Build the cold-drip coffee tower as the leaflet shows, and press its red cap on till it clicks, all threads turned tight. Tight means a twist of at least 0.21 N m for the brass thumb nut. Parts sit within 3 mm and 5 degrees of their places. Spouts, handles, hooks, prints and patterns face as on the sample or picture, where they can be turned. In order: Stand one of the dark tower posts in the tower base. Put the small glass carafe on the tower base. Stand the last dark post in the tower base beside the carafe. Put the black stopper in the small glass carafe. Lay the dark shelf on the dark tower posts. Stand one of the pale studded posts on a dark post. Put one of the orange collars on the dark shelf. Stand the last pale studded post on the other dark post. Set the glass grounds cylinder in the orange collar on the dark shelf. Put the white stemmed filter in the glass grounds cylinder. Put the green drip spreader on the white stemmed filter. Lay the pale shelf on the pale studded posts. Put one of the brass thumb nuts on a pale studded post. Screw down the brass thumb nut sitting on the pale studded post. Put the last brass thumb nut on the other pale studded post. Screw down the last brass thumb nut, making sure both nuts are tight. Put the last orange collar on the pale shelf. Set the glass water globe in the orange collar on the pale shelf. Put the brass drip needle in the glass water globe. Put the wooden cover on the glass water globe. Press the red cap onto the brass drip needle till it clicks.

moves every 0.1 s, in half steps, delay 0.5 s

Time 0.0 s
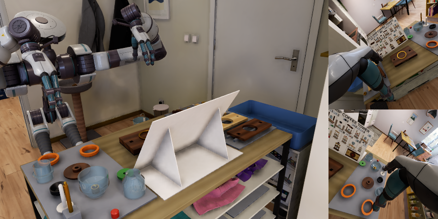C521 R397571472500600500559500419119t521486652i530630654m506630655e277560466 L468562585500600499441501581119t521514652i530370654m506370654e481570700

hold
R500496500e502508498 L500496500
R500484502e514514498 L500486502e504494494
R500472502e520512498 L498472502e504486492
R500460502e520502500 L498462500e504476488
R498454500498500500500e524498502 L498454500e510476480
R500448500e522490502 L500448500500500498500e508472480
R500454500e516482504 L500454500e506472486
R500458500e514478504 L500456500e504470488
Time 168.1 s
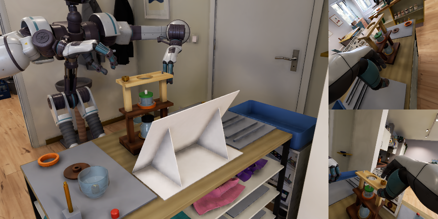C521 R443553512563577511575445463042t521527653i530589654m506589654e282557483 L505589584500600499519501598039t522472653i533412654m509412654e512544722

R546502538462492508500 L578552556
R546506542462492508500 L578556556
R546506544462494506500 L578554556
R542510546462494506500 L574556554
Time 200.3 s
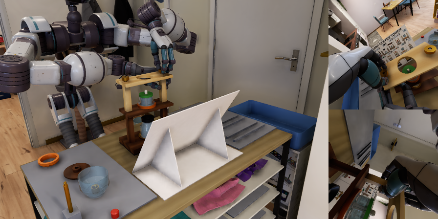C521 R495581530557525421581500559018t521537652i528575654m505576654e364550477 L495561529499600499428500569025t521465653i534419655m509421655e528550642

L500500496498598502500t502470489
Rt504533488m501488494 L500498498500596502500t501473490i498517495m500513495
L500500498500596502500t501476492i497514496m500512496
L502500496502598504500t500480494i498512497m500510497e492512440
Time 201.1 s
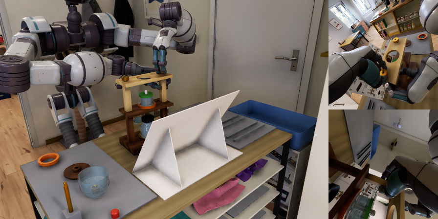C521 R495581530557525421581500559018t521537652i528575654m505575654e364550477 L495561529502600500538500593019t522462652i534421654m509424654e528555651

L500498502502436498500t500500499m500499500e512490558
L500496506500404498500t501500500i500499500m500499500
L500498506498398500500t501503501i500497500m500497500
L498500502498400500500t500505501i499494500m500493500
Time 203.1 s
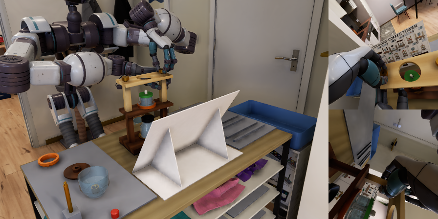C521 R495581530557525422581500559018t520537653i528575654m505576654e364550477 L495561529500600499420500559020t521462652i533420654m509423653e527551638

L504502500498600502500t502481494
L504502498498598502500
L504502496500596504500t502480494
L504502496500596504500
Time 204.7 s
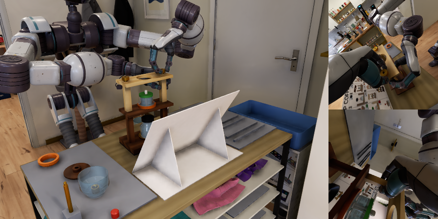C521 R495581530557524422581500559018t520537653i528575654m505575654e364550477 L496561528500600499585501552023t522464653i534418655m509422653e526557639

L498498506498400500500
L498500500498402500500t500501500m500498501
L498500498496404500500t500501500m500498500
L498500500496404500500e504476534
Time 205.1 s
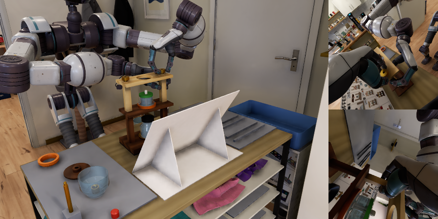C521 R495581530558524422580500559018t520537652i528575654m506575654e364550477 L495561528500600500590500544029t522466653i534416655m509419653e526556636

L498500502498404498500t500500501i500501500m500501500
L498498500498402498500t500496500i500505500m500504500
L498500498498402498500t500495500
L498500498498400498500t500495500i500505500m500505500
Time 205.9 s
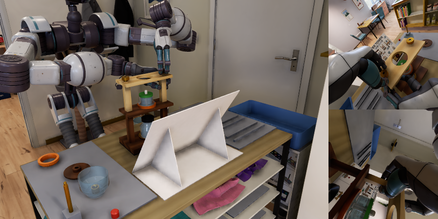C521 R495581531558524422580500559018t520537652i528575654m506575654e364550477 L495561529500600501473499596031t521468653i534416655m509417654e529550653

L506500504500598500500t503468488i498516495
L504500500500598502500t503467487i497517494m499515494
L502500496500598502500t503469489m499514495e502512530
L502500496498596502500t502471489i497516495m500513495
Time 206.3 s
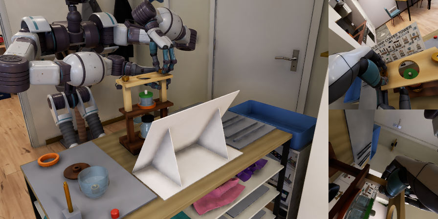C521 R495581530558524422580500559018t520537652i528575654m506576654e364550477 L494561529500600500430500572022t521463653i534421654m509421653e528548646

L504500498500596504500t502473490i498514496m500511496
L504500498500596504500t501476491i498513496m500510496
L502500496500598502500t501479494i498511497m500508497
L500500496500600502500t500490498i499505499m500504499
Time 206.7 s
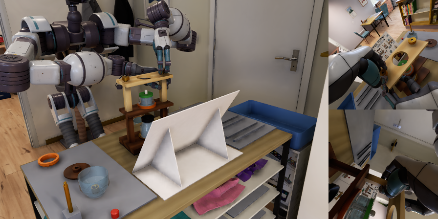C521 R495581530557524422581500559018t520537652i528575654m506576654e364550477 L495561529501600501492499600019t522461652i534422654m508422653e529551655

L500500496502600500500t501500500i500501500m500501500
L500500496502550500500t500500499i500499500m500500499e492494450
L500500498502472500500t499500499m500499499
L500498504502420500500t499500500i500499500m500498500
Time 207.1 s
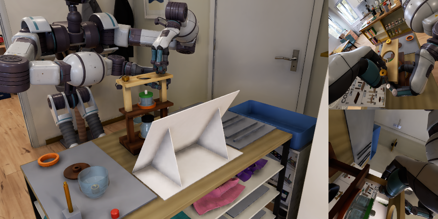C521 R495581530557524422581500559018t520537652i528575654m506576654e364550477 L495561529501600499558500582020t522462652i534421654m508422653e528555647

L500498506500402500500i500499500
L498498502498400500500t500504500i500496499m500496500
L498500498498402500500t500505500i499495500m500496501e508478562
L498500498498406500500m500496501e504488536
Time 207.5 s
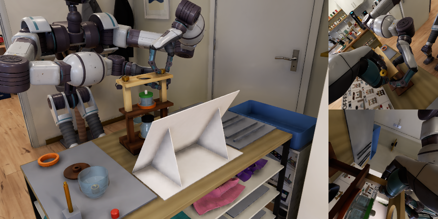C521 R495581530558524422580500559018t520537652i528575654m506576654e364550477 L495561528501600499589500546023t523465653i534420655m509421653e527555639

L498500500498406498500i500499501e500508506
L498502500498404498500t500496500i500503500m500502500
L498500500498402498500i500506500m500505500
L498498498498400498500t500496500i500506499
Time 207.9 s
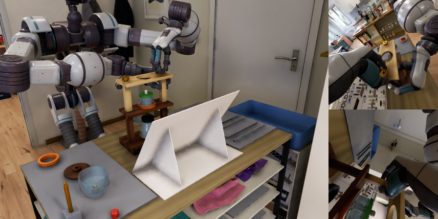C521 R495581531558524422580500559018t520537652i528575654m506575654e364550477 L495561529501600501547499588027t522466653i534418654m509419653e528554651

Ri501475489m500490496 L496498498498400496500t500496500i500505500m500504500
L496500498500436496500i500502499m500501499e496476448
L498502498500510498500t502483496i499508498m500507497
L502502500502572500500t503471489i498514495m500513494e508498560
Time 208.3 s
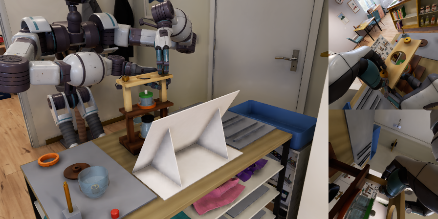C521 R495581531558524422580500559018t520537652i528575654m506575654e364550477 L495561529499600501472499596031t522468653i534416655m509417654e529552651

R502504504500500500500 L504502504500598500500t504468487i498516495m499514494
L504500502500600500500t503468488i498517494m499515494
Ri499476490 L502500498500598502500t503470489i497517495
R498502498 L502500494500596504500t503472490i497516495m500513495
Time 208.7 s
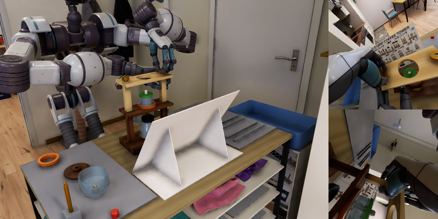C521 R495581530558524422580500559018t521537652i530575654m505575654e364550477 L494561529500600499426500568024t521465653i534421655m509421654e528550642

L504500496500596504500t502474491i498513496m500511496
L504500498500596502500t501478493i498511497m500508497
L502500498500598502500t501481494i498509497m500507497e492514444
L500500496500600502500t500488497i499506498m500505498
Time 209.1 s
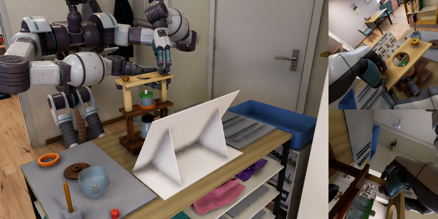C521 R495581531558524422581500559018t521537652i531575654m505575654e364551477 L495561529502600501486500599019t522462652i534422654m508423653e529552655

L500500496502600502500t500497499i500502499m500502499
L500500496502578500500t500501500i501500500m500501500e488496426
L500500498502506500500m500499500
L500498500502436500500t499500500i500499500
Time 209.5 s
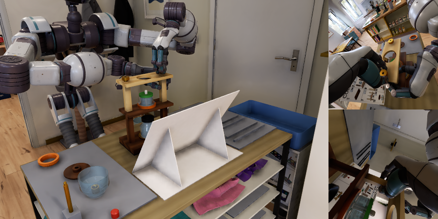C521 R495581531558524422581500559018t521537652i532575654m505575654e364551477 L495561529501600500552500585020t522463653i534422654m509423653e528555648

L500498506500406500500m500498500
L500498504498402500500t500503500i499497500m500496500e512484580
L500500500498402500500t500505500i499495500m500495500
L498500498498404500500t500504500i499494500m500495500
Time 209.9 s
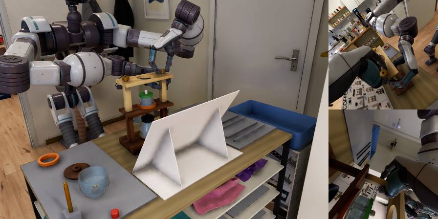C521 R495581530558524422581499559018t521537652i532575654m505575654e364551477 L495561528501600499590500543023t523465653i535421654m509422654e526556638

L496502500498404498500i500497500m500497501e500508514
L498500500498404498500t500497500i500502500m500501501
L498500498498402498500t500495500i500504500m500504500
L498498498498402498500i500505500m500505500
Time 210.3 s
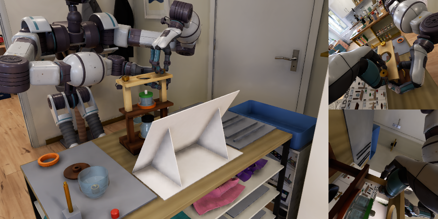C521 R495581531558524422580500559018t521537652i532575654m505575654e364551477 L495561529501600501546499589028t522467653i534418654m509419654e528553653

L496500498498400498500t500496500i500505500m500505500
L498500498500406498500t500502500i500505500
L498500496500440498500t501492498i499503499m500503498
L500500496502476496500t502478493i499508497m500508496
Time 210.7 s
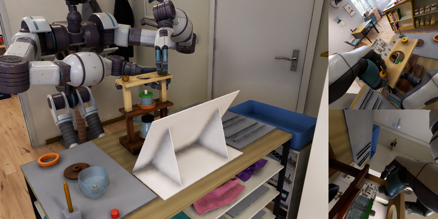C521 R495581531558524422580500559018t521537652i532575654m505575654e364551477 L495561529500600501478499598032t522468653i534415654m509416655e528552652

L500500500t504466487i498513495m499514493
Lt504466487i498514495
L500498500500506500500i498515495m499515494e502492508
L502500498500540500500e510488546
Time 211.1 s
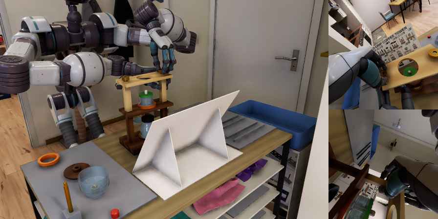C521 R495581531558524422580500559018t521537652i532575654m505575654e364551477 L495561529499600499426500567024t521466653i534421655m509421655e528551642

L502500500500578502500t504469488
Rt505534487m501490496 L502500504500596502500t504471490i497513496m500513495
L502502502500600502500t504473491i498512496m500512495e504514566
L502500498498598502500t503475492i498511497m500511496
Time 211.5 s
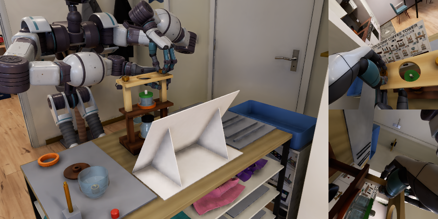C521 R495581530558524422580500559018t521537652i532575654m505575654e364551477 L494561529501600500420501560019t521462652i534422654m508423653e527550638

L502502496498596504500t502478493i499510497m500509496
L502502498500596504500t501480494i498509497m499508497
L502502498500596502500t501482495i498508498m499507497
L500500498500598502500
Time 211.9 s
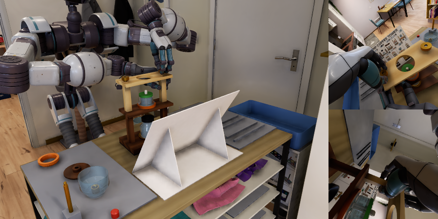C521 R495581531558524422580500559018t522537653i532575654m505575654e364551476 L495561529501600501462500592019t521462652i533422654m509423653e529551652

L500500498502600502500t501484496i499508498
L500502496502600502500t500493498i500504499m500503499
L500500496502596502500t500501500i500500499m501500500e486498412
L500500498502536502500m500499500
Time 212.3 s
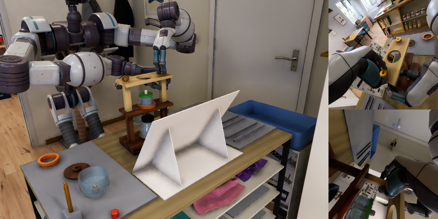C521 R495581531558524422580500559018t522537653i532575654m505575654e364551477 L495561529501600500530500595020t522463652i534421654m508423654e528555653

L500500500502460500500i500499500
L502500506502412498500t500500499m500499500
L502500506500402500500t500502500i500498501m500498500e512486582
L500500502498402500500t500504500i500496500m500496500
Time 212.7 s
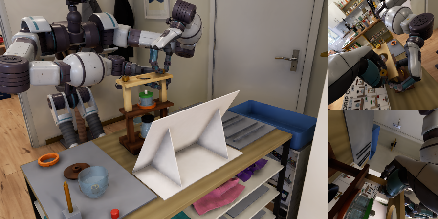C521 R495581531558524422581500559018t522537653i532575654m505575654e364550477 L495561529501600499580500560021t522463653i534421654m508423654e527557642

L498500498498404500500t500503500m500496500
L496502498498404500500m500498500
L498500500498404498500t500501501m501499501
L498500500498404498500t500497501i500503501m501503501
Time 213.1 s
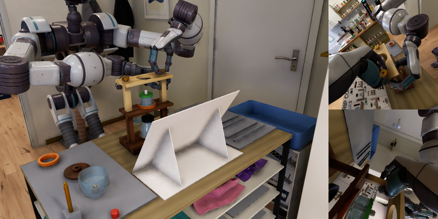C521 R495581531558524422580500559018t522537653i532575654m505575654e364551476 L495561529501600500573499569024t522465653i534419654m508421654e527556644

L498500498498402498500i500504500m500504500
L498500498498400498500t500495500i500505500m500505500e498478442
L498500498500400498500t500499500i500501500m500501500
L500500498500450498500t501490497i499504499m500504498
